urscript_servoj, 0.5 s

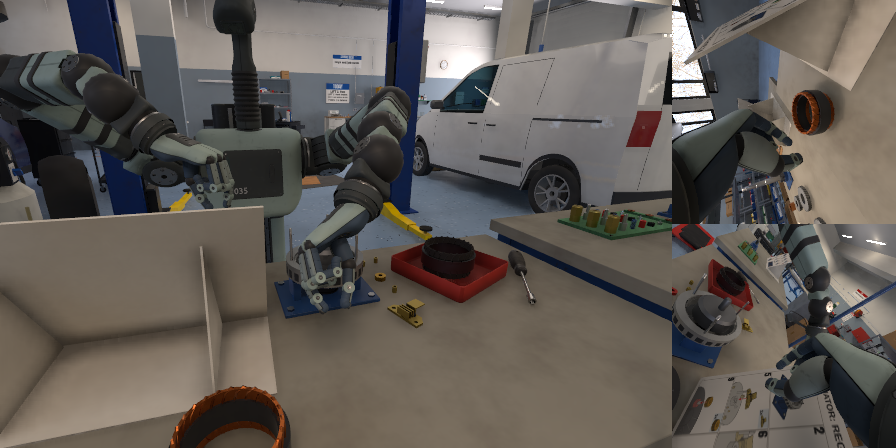R joints 145 46 54 111 26 -29 -67, 470 -89 241, 9 19 -98, 41 89 21, 8, tips 12 25 105, 13 54 106, 5 37 62, -8 34 55. L joints 120 16 49 67 15 -26 -109, 679 37 164, 57 2 -82, -5 100 -1, 7, tips 13 -26 105, 13 -53 105, 5 -36 62, -9 -34 55. Torso joints 621. Base. Camera 1014 -71 384, -90 30 -33, 31 95 1
servoj([2.5297, 0.8070, 0.9422, 1.9362, 0.4562, -0.5117, -1.1746]) # right
rq_move(229) # right
set_thumb([0.012, 0.025, 0.105]) # right
set_index([0.013, 0.054, 0.106]) # right
set_middle([0.005, 0.037, 0.062]) # right
set_ring([-0.008, 0.034, 0.055]) # right
servoj([2.0950, 0.2735, 0.8628, 1.1728, 0.2542, -0.4509, -1.9061]) # left
rq_move(234) # left
set_thumb([0.013, -0.026, 0.105]) # left
set_index([0.013, -0.053, 0.105]) # left
set_middle([0.005, -0.036, 0.062]) # left
set_ring([-0.009, -0.034, 0.055]) # left
set_torso([0.621])
set_base([0.000, 0.000, 0.0000])

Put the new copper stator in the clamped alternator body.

servoj([2.5309, 0.8076, 0.9431, 1.9384, 0.4565, -0.5107, -1.1732]) # right
set_thumb([0.012, 0.024, 0.105]) # right
set_index([0.013, 0.055, 0.105]) # right
servoj([1.8909, -0.0211, 0.8406, 0.7699, 0.2367, -0.4761, -1.8391]) # left
rq_move(233) # left
set_thumb([0.013, -0.025, 0.105]) # left
set_base([0.000, 0.000, 0.0001])
